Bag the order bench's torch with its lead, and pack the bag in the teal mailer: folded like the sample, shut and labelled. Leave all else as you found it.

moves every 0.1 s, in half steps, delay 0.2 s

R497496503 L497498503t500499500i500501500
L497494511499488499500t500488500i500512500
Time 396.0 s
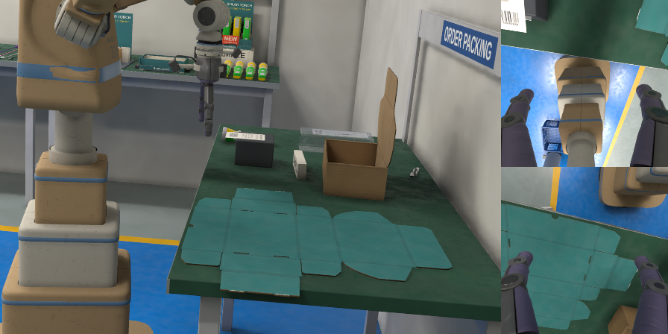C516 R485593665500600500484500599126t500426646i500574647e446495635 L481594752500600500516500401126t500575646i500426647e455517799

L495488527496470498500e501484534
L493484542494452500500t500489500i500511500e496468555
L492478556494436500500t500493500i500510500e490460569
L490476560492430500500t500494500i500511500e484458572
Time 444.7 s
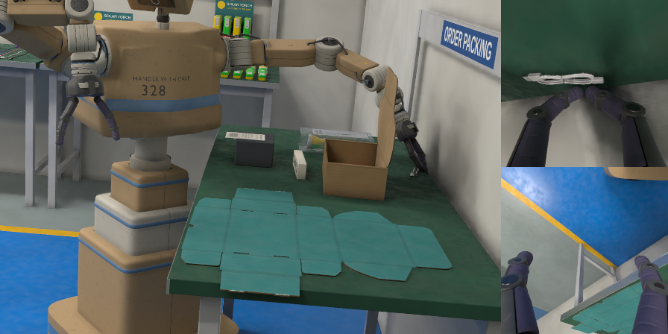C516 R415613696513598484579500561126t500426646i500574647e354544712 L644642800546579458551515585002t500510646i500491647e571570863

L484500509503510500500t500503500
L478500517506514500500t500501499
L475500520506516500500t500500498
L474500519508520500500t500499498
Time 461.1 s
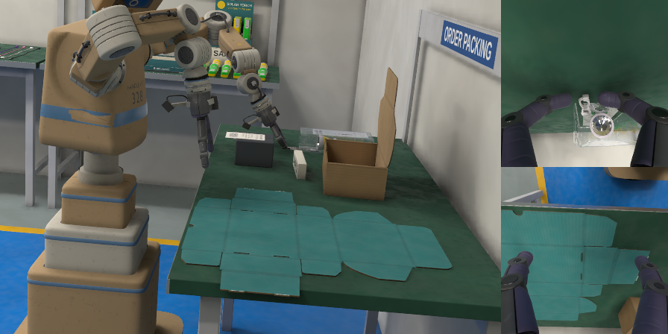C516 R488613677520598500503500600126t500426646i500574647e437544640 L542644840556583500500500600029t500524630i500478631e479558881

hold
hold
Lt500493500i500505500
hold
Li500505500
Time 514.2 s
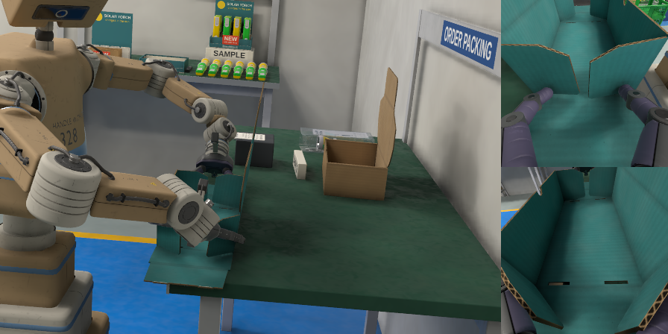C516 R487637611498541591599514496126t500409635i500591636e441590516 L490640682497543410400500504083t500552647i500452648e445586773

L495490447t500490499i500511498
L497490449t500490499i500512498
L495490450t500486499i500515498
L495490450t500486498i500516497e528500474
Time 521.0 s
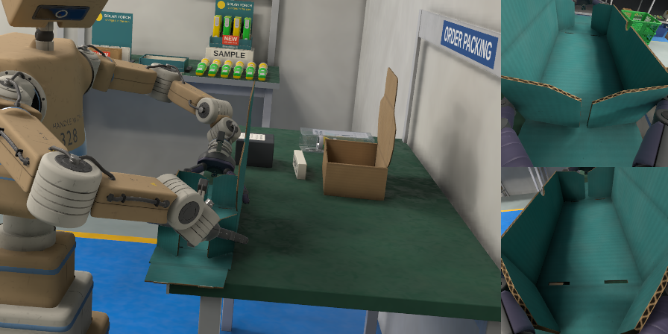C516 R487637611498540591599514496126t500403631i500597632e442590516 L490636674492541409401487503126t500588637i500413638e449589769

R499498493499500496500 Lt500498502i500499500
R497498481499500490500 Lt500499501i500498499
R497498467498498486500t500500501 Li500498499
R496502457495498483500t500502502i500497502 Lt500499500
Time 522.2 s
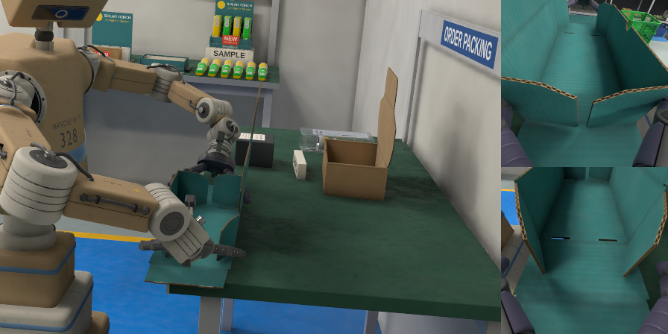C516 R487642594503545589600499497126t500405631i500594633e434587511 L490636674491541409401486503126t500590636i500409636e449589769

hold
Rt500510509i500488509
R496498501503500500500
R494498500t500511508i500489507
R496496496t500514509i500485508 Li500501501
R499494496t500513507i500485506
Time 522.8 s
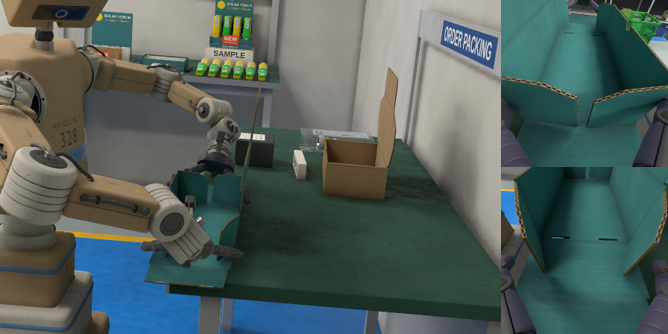C516 R487642594503545589600500497126t500411638i500588639e434588511 L490636674491541409401486504126t500591636i500409636e449589769

R499494496t500511504
Rt500509501i500491502
R499496499i500487500
R499496499
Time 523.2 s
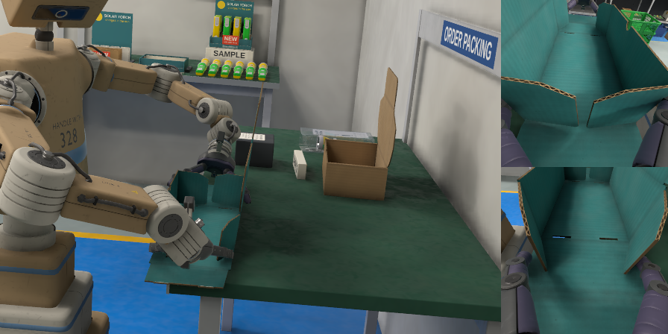C516 R487641593503544590600500497126t500426646i500572646e433587510 L490636674491541409401486504126t500591636i500408635e449589769

R497496497t500504500i500489500
R497496497t500510500i500488500
Rt500510500i500501500
R497496500t500509500i500503500
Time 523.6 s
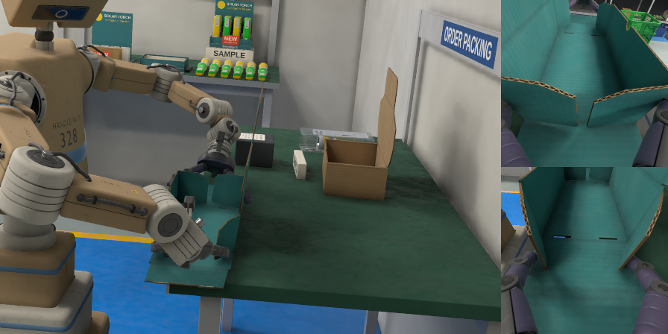C516 R487641593503544590600500497111t500433646i500560646e433587510 L490636674491541409401486503126t500591636i500408635e449589769

R499496501t500508500
Rt500507500
R498496504t500508500
Rt500508500
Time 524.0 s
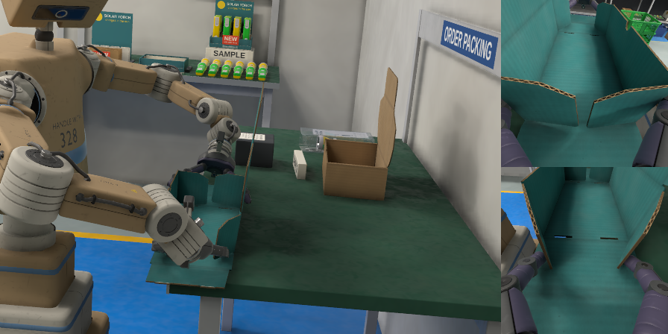C516 R487641593503544590600500497099t500444646i500560647e433587510 L490636674491541409401486503126t500591636i500408635e449589769

Rt500499500i500492501
R497498503t500501501i500484502
R498498504t500498500i500490501
R498498504t500502500i500492500
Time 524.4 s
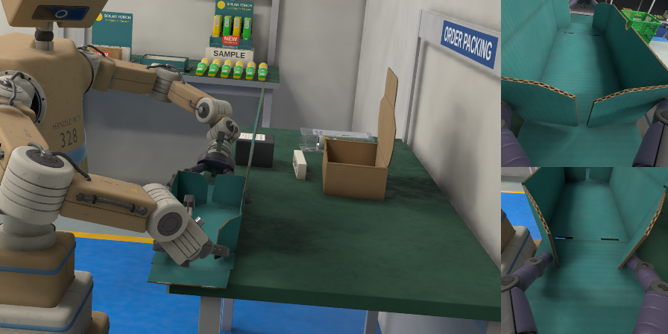C516 R487641593503544590600500497092t500451646i500560647e433587510 L490636674492541409401486503126t500591636i500408635e449589769

R498498504t500504500
R498496507t500505500i500496500
R497496508t500506500i500495500
Ri500494500
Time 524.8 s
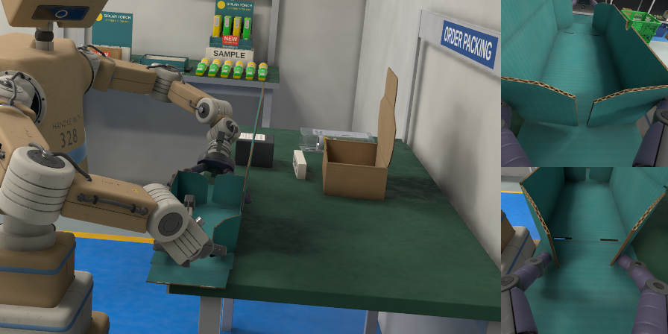C516 R487641594503544590600500497083t500451646i500550647e433587510 L490636674491541409401486503126t500591636i500408635e449589769

R498498507t500504500i500494500
R498498510t500504500i500494500
R500496511t500505499i500494499
R498496513t500506499i500492499
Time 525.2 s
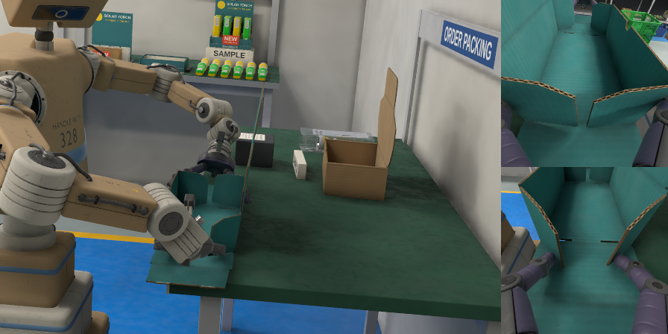C516 R487641595503544590600500497074t500456646i500546647e433588511 L490636674491541409401486503126t500591636i500408635e449589769

R499498514t500507499i500492499 Lt500498501i500504502
R498498515t500507500i500492500 Lt500497502i500505503
R499496517i500492499
R499496523t500506500i500491499 Lt500498501
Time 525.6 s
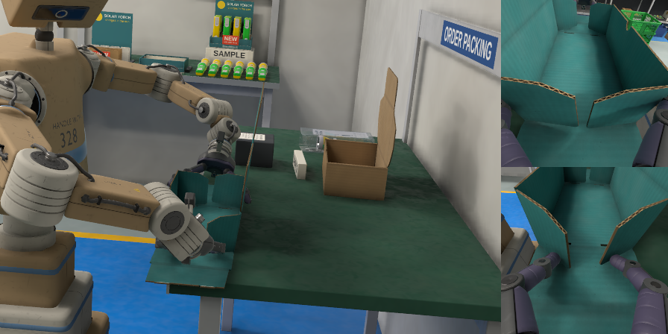C516 R487641597503544590600500497061t500462645i500540646e434588511 L490636674491541409401486503126t500591636i500408635e449589769

R497494527503500500500t500506499i500491499 Li500503502
R499494531t500507499i500491499
R500494533t500508499i500490499 Li500502501
R500492538501500499500t500507499i500490498e521502514
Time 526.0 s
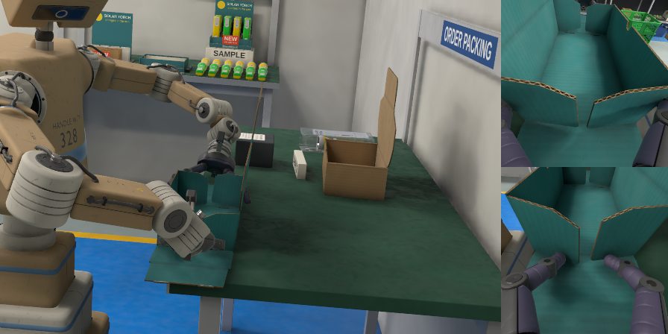C516 R487640602503544590600500497047t500469645i500532646e436589512 L490636674491541409401486503126t500591636i500409636e449589769

R500490544i500491499
R499490547t500500501i500498500
R501492548t500497501i500503501 Lt500497502i500504503
R499492550t500495501i500506502 Li500505503
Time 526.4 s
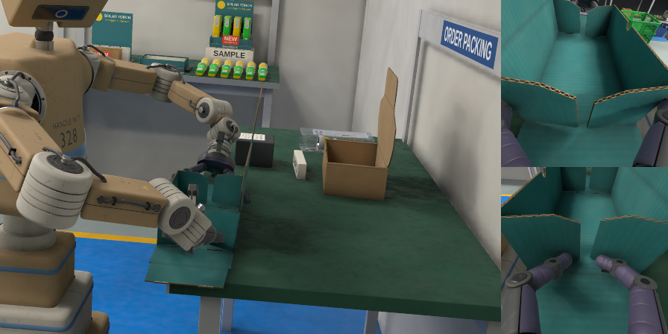C516 R487639610503543590600500497028t500477644i500521644e439590515 L490636674491541409401486503126t500591636i500409635e449589769

R499492547t500495501i500507502
R499492547 Li500504502
R499492550t500497501i500505501 Li500503502
R500492538 Lt500498502
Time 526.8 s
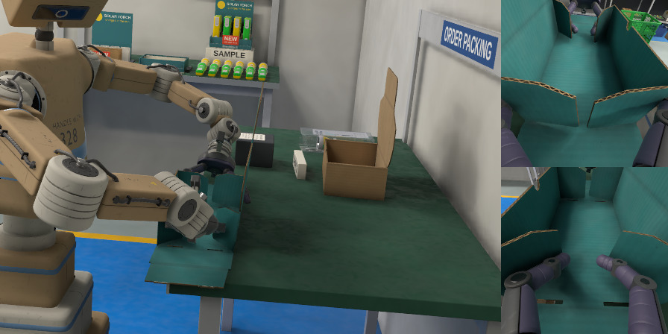C516 R488638620503543590600500497034t500473645i500524645e444592519 L490636674491541409401487503126t500591636i500410636e449589769

R499494517t500498500i500503500
Ri500503500 L499496499500498500500i500502502
R497498500 Li500502501
hold
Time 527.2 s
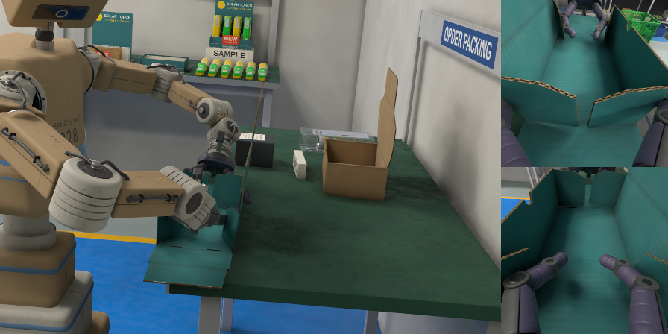C516 R488637628503543590600500497040t500471646i500527646e448593523 L490636674491541409401487504126t500591636i500409636e449589769

hold
Lt500497501i500502501
R498494489t500510499i500492499
R497488467t500514498i500485497
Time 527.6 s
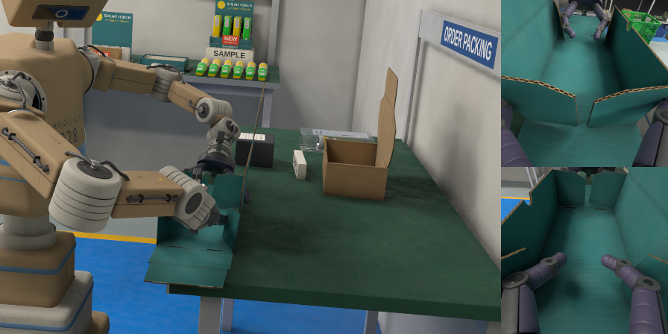C516 R488637628503543590600500497043t500470646i500529646e448594523 L490636674492540409401486503126t500591636i500409636e449589769

R495482445t500517496i500479494e476474471 L497498500
R495476426t500510497i500486496 Lt500497502i500505503
R495472415496500501500t500503500i500496500 Lt500496503i500507504
R494468405487500501500t500502501i500499501
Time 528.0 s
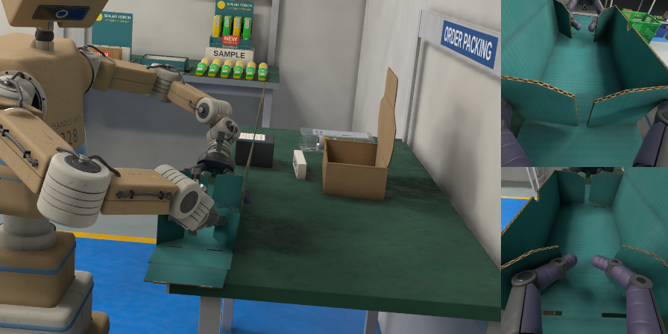C516 R487635619503543590600499497011t500485643i500513642e445591519 L490636674492540409401486503126t500590636i500409635e449589769

R491470402482500492500t500504500i500497500
R484472400480498478500t500505499i500494499 Li500504502
R477478407483496458500t500493503i500508504 Lt500498501i500502501
R477486437492496453500 Li500501501
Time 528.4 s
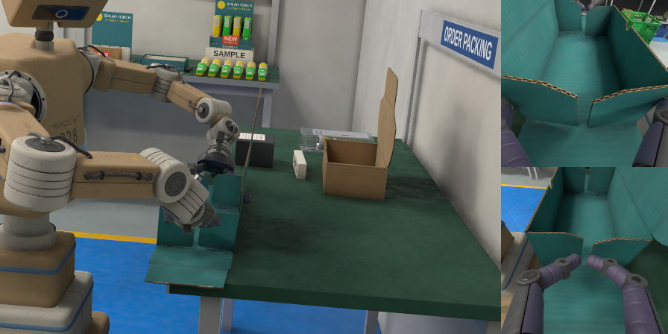C516 R486629598506551586600495496004t500489643i500509642e434583510 L490636674492540409401486503126t500589637i500411637e448589769

R487494474497498473500 Lt500499501
Li500501501
hold
R499498501500500500500
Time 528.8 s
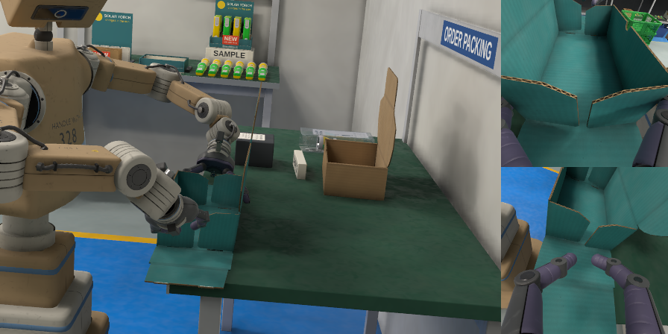C516 R483627587518553583596470499019t500482646i500517646e420579504 L490636674492541409401486503126t500590636i500410636e449589769

Lt500498501i500501501
R497496500
R495496491500498489500
R491494481501498475500 Li500502501
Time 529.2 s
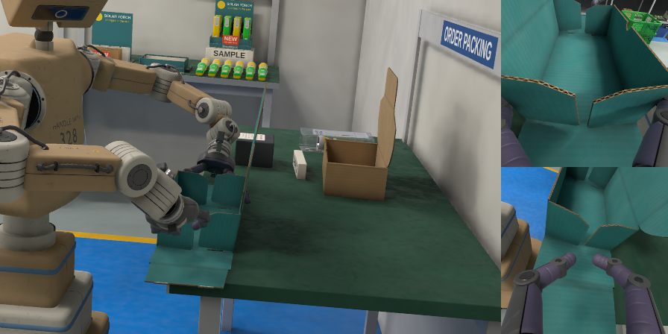C516 R483627587518553583596470499020t500481646i500518646e420579504 L490636674492541409401486503126t500591636i500409636e449589769

R480496467502496455500
R472498455504492436500
R470504446504490428500
R471510439503488424500
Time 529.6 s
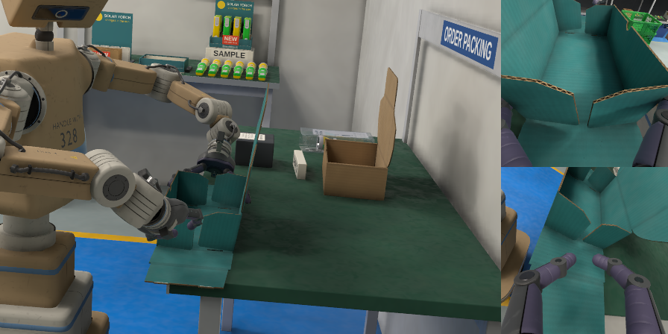C516 R481626581528546584585448501020t500481646i500518646e411578502 L490636674492541409401486503126t500590636i500409635e449589769

R474526434502484422500
R477542431502480425500
R482554430500480429500
R485562430500478429500
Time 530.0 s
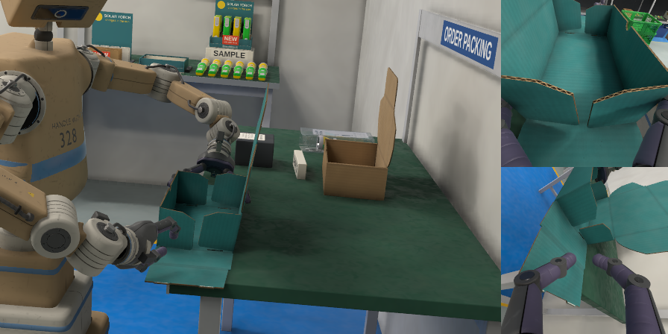C516 R476630568539525589544411506020t500481646i500518646e398577501 L490636674492541409401486503126t500590636i500409635e449589769

R490558460506484448500
R496552501515492475500
R497534530514498492500
R501512543509500498500
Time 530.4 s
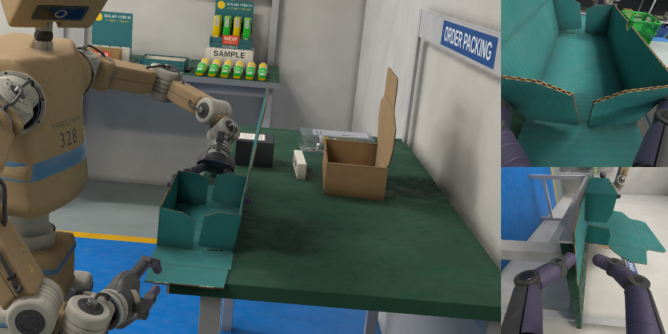C516 R473643556533506594502400506020t500481646i500518646e409588503 L490636674492541409401486503126t500590636i500409635e449589769

R503498541
R501496534
R499496520
hold
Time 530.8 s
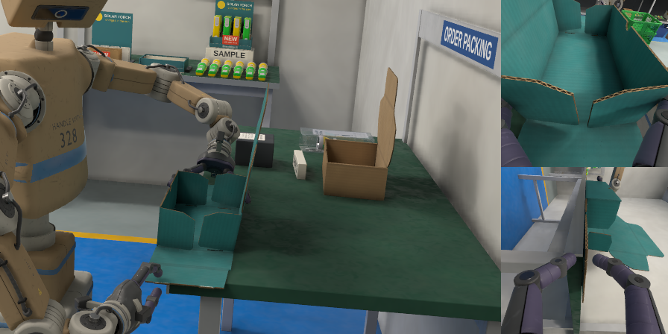C516 R473646564533500595500400500020t500481646i500518646e413597506 L490636674492541409401486503126t500590636i500409635e449589769

hold
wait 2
R500496503
hold
hold
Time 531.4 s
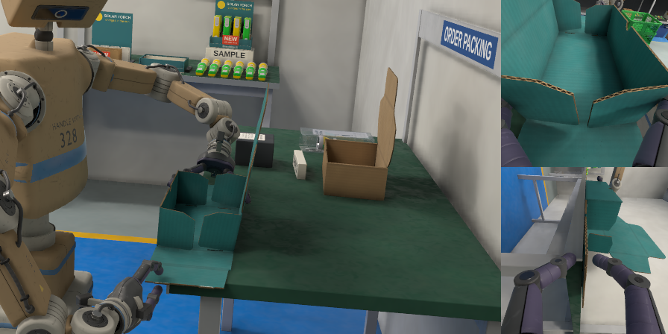C516 R473646566533500595500400500020t500481646i500518646e414596505 L490636674492541409401486503126t500590636i500409635e449589769

Rt500503500i500498500
Rt500505500i500495500
Rt500505500
Rt500505500i500495500
Rt500505500i500495500
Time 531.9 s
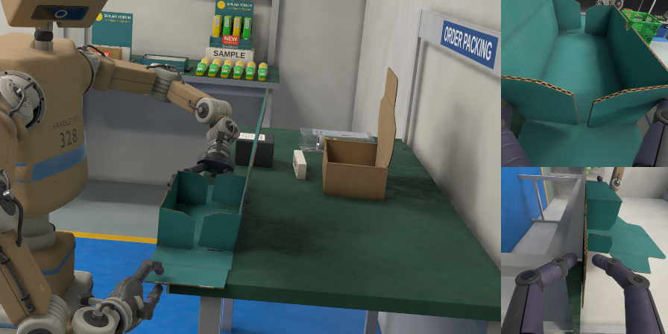C516 R473646566533500595500400500016t500484646i500516647e414596505 L490636674492541409401486503126t500590636i500409635e449589769

Rt500505500i500495500
Rt500505500i500495500
Rt500505500i500495500
Rt500502500i500498500
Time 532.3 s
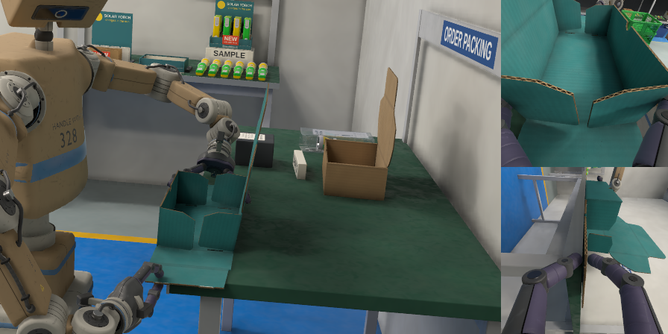C516 R473646566533500595500400500004t500490646i500511647e414596505 L490636674492541409401486503126t500590636i500409635e449589769

Rt500506497i500490496
Rt500514492i500478488
Rt500521487i500468480
hold
Rt500521488i500469480
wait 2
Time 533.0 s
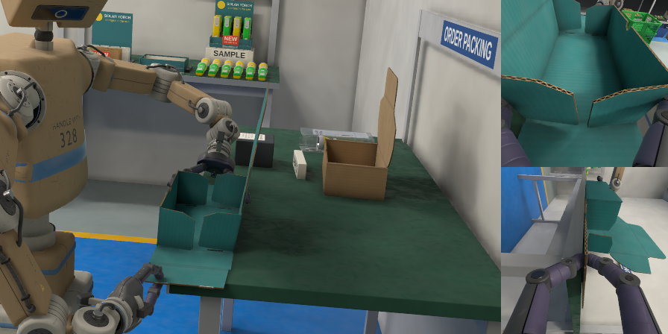C516 R473646566533500595500400500000t500494645i500507646e414596505 L490636674492541409401486503126t500590636i500409635e449589769

hold
R501490501490500501500
R501480501474500502500
R501472504459500503500
R497470508450500502500
R494466511446498503500
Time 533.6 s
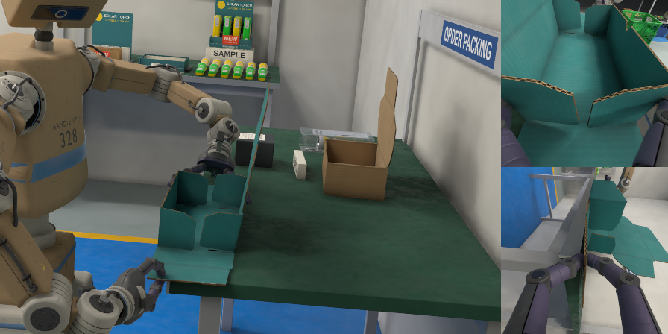C516 R474644566533512594501401513000t500494645i500507646e412589503 L490636674492541409401486503126t500590636i500408635e449589769

R494458514440496503500 Li500504502
R496452520436496504500 Lt500497502i500507504
R498448524433498504500
R497444530435498503500 Li500505503
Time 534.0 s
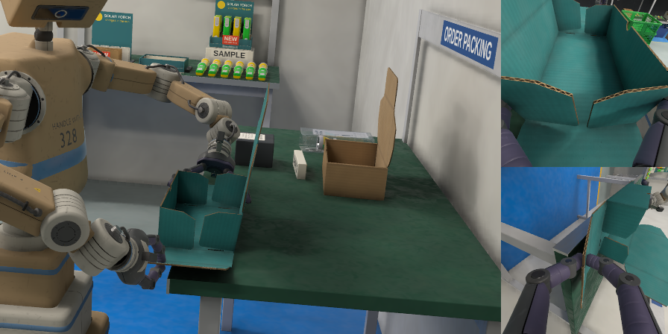C516 R474637568532548581501414551000t500494645i500507646e400578501 L490636674492541409401486503126t500590636i500408635e449589769

R500438538439498504500
R501434545443500503500 Lt500498501i500503502
R503436554448500502500e659428546
R503440560450500502500e661392580 Li500502501
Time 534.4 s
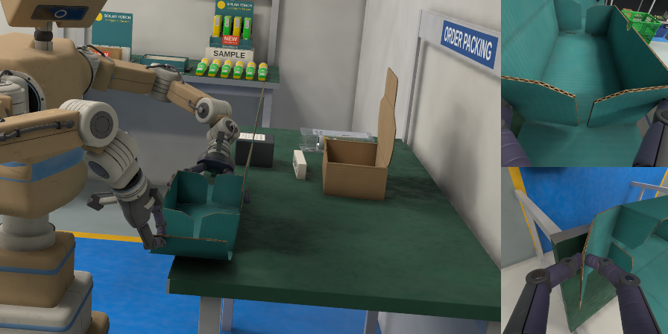C516 R473626573530581551502446584000t500493646i500507646e408574501 L490636674492540409401486503126t500590636i500410636e449589769

R502444564449502503500e649364615
R500452568452502504500e614358645
R500458574452500504500e583360671 Lt500497502i500505503
R498466569457500504500e547386669 Lt500496503i500508505
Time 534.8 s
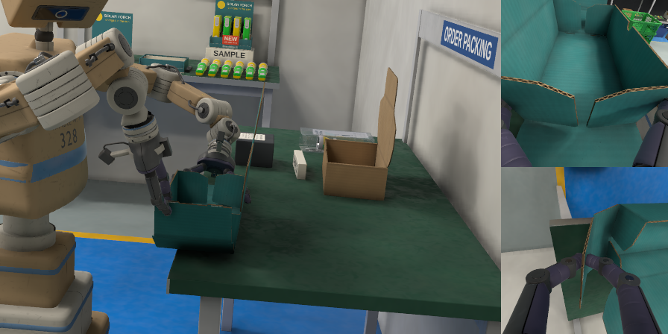C516 R474614584530594518502481598000t500494646i500507646e439553517 L490636674492541409401487503126t500591635i500409635e449589769

R496474558464500503500e519416648
R497482541476500500500e503450606 Li500507504
R496492520489500500500e498478557 Lt500497501i500504502
R497498503497500500500 Lt500498501i500503502
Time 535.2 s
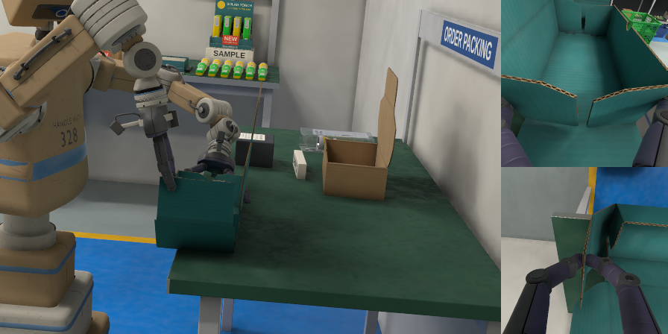C516 R475608597529595489503511599000t500494646i500507646e450528551 L490636674492540409401487503126t500590637i500411636e449589769

Li500502502
R497498500 Lt500499501i500502501
Rt500513493i500481490 Li500501501
Rt500502499i500496499
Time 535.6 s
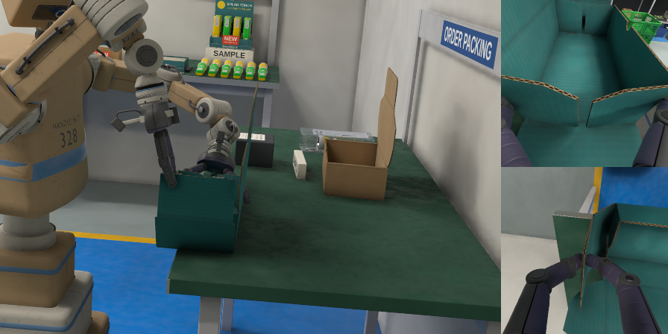C516 R475607598529595485503514599000t500494646i500507646e449524558 L490636674492541409401487503126t500589636i500410636e449589769

Rt500498500i500502500
Rt500497500i500504500 Lt500499501
Rt500493500i500508500 Li500502501
Rt500479499i500521500
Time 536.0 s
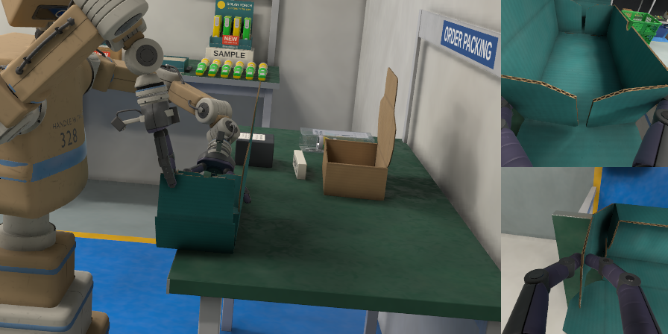C516 R475607598529595486503514599001t500491646i500508646e449524558 L490636674492540409401487503126t500590636i500409636e449589769

Rt500479499i500518501
Rt500481498
Rt500489498
hold
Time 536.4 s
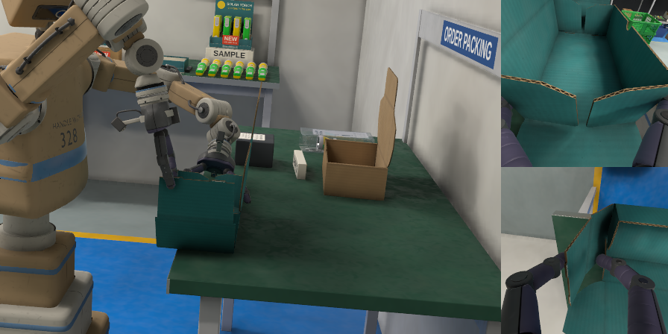C516 R475607598529595486503514599038t500470646i500525646e449524558 L490636674492540409401486503126t500591636i500409636e449589769

Rt500499500
Rt500502501
Rt500505501
Rt500506501
Rt500507501
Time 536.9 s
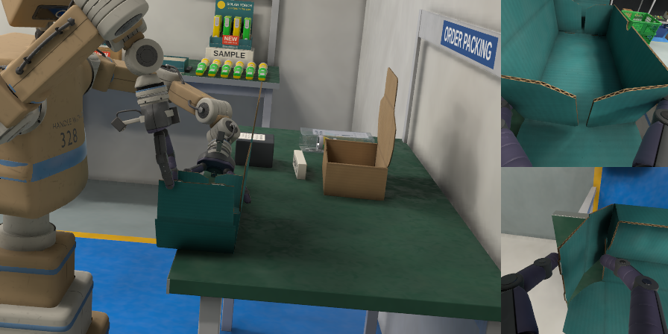C516 R475607598529595486503514599049t500462645i500528647e449524558 L490636674492540409401486503126t500591636i500409635e449589769

Rt500506500
Rt500506500
hold
R498500491507500499500t500504500
